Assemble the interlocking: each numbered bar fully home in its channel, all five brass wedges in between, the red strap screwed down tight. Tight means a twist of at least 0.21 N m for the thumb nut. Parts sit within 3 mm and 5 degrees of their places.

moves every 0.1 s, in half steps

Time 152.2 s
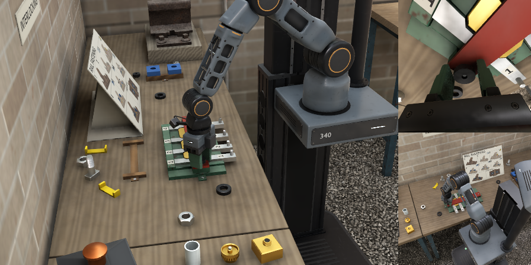C529 R493707575501600500545500589041e538587594

R500500500500384500500
R500500500499384498500
R500500500499384498500
R500500500500382500500
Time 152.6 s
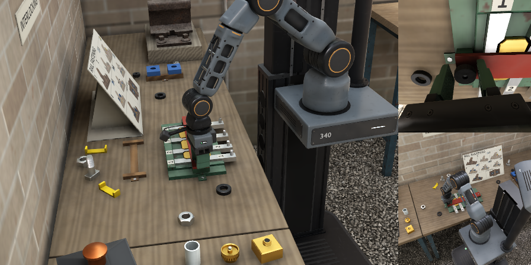C529 R493707575501600500464500593041e538587594

R500500500500384500500
R500500500500382500500
R500500500499382498500
R500500500499382498500
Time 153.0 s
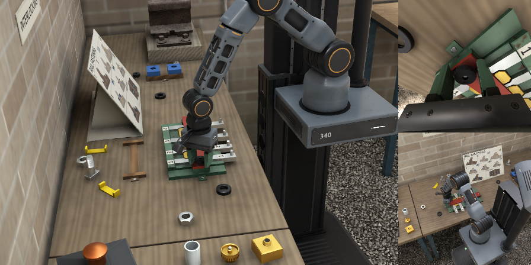C529 R493707575500600500406500535041e538587594

R500500500500384500500
R500500500498386501500
R500498500500404500500
R500498500500426500460
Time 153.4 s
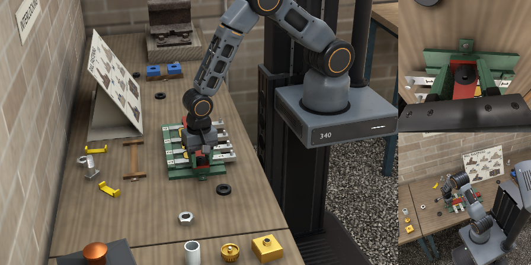C529 R493707576500600500409500458041e538587594

R499500498500458500500
hold
hold
hold
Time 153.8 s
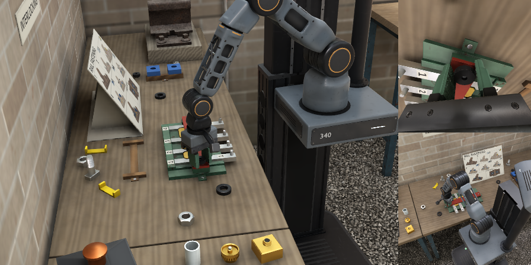C529 R493707575500600500418500442031e538587594

hold
hold
hold
R500500500500506500500
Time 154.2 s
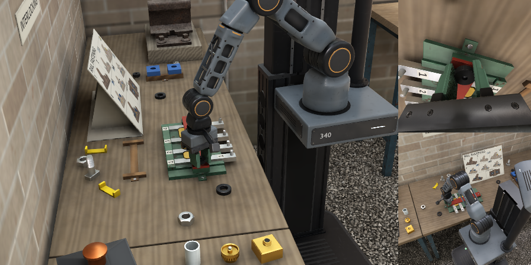C529 R493707575500600500418500443029e538587594

R500500500500530500500
R500500500500560500500
R500500500500588500500
R500500500500606500500
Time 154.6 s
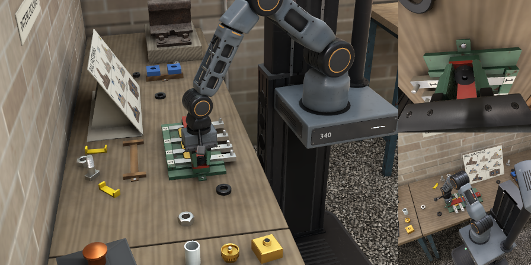C529 R493707575500600500401500487029e538587594

R500500500500614500500
R501500502500618500500
R502500501500618500500
R502500501501616502500
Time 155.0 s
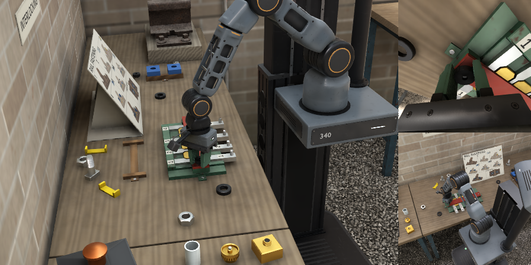C529 R493707575500600500424501565029e538587594

R502500501502616501500
R504500501502616499500
R504500499502618499500
R504500499502616499500
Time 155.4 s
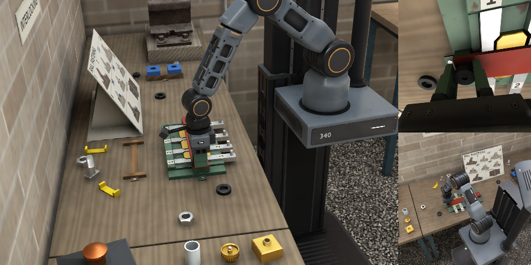C529 R493707576500600500488501599029e538587594

R504500499502616499500
R503500497502616499500
R503500497502618499500
R503500497502616499500
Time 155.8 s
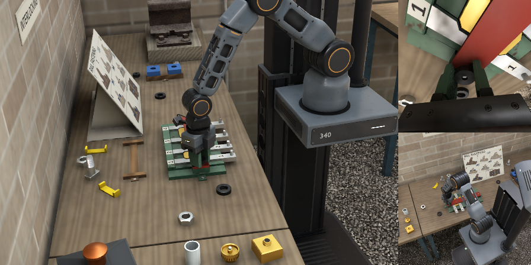C529 R493707576500600499573500568029e538587594

R503500497502616499500
R503500495502614499500
R503500495502596499500
R503500495502574499500
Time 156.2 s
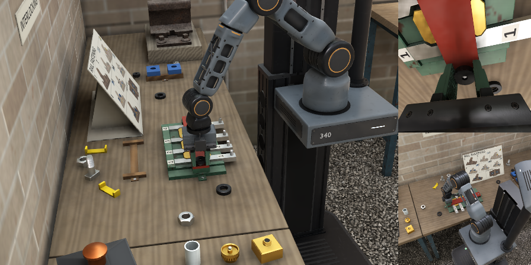C529 R493707576500600500600500502029e538587594

R503500495502542499500
hold
R501500496
hold
R501500496500502500515
hold
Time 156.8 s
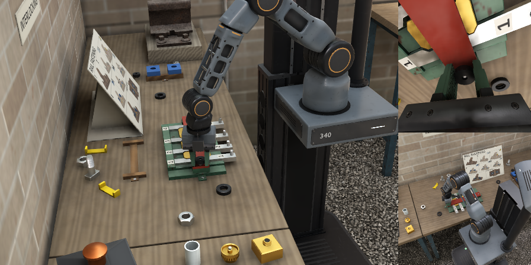C529 R493707576500600500600500490029e538587594

hold
hold
R501500498
hold
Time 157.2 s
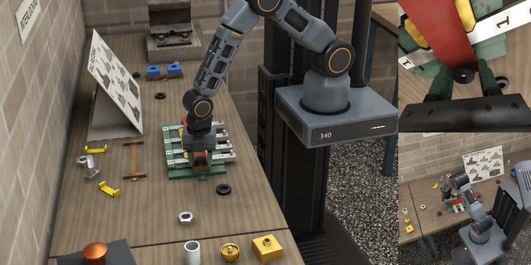C529 R493707575500600500599500490044e538587594

hold
hold
R500480500
R497460505500498500518
R484446525500480500500
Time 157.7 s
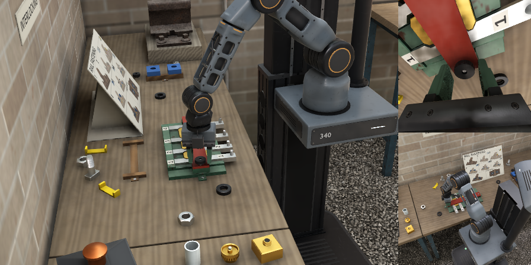C529 R493704575500600500599500490044e540585595

R468448553499456498500
R449466582499432498500
R437488599500418500500
R431500607500410500500
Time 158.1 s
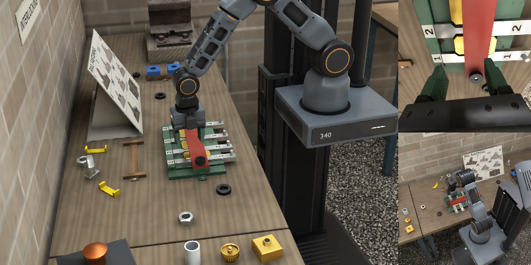C529 R485696588500600500597500525062e539583604

R432500609500408500500
R432500609500410500500
R433500607500412500500
R440502594500420500500
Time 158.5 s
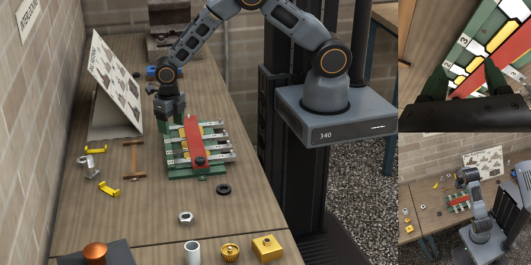C529 R469696613500600499556500583062e532589615

R450500579500432500500
R464500556502450501500
R477500536502468501500
R489500518500484500500
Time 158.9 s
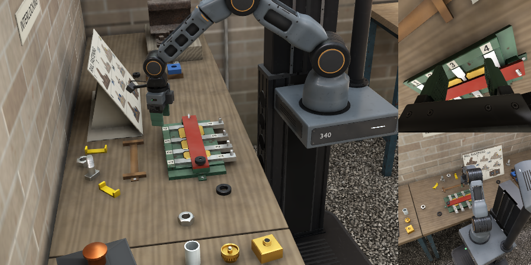C529 R461696626500600500521500598062e528595621

R496500507500494500500
hold
R501500498
hold
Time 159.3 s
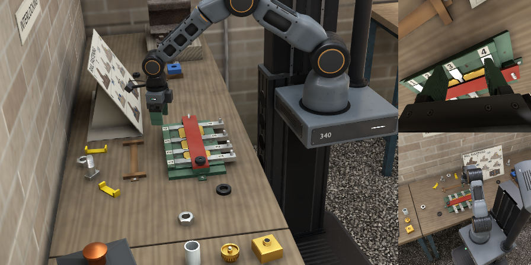C529 R460696627500600500518500598062e528595621

R499500498 B496500499
B489500498
B480500499
B472500502
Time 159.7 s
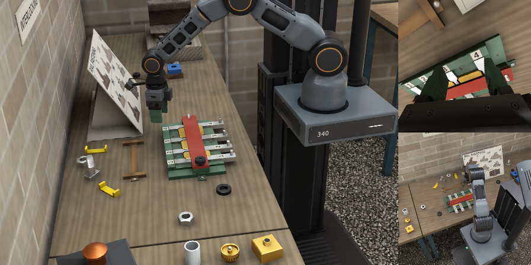C529 R459696633500600500520500598062e527595626

B463499504
B456499504
B450499502
B444499499
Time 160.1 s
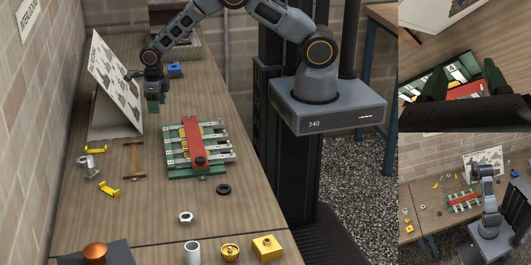C529 R456696651500600500521500598062e524595644

B438499497
B435499496
B430499495
B427499494
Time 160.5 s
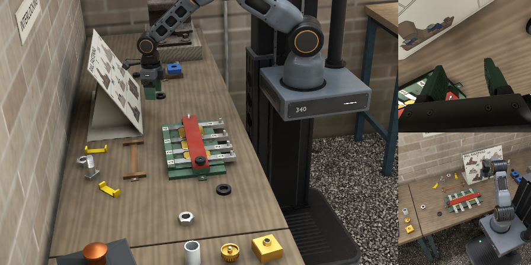C529 R451696680500600500522500598062e519595671

B426499492
B426499490
B426500490
B427500489
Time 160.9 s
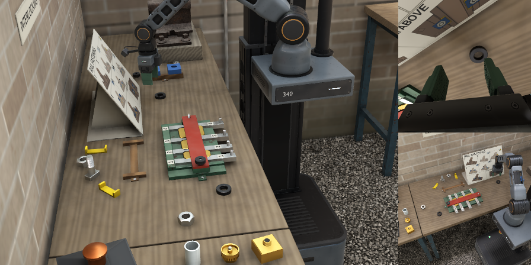C529 R446696713500600500524500597062e514595703

B429500491
B434500492
B438500492
B444500492
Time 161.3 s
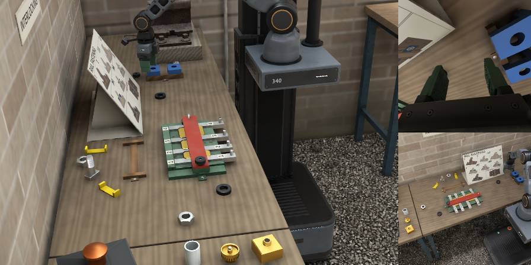C529 R442696744500600500526500596062e510595733

B450500494
B455500494
B462500495
B471500496
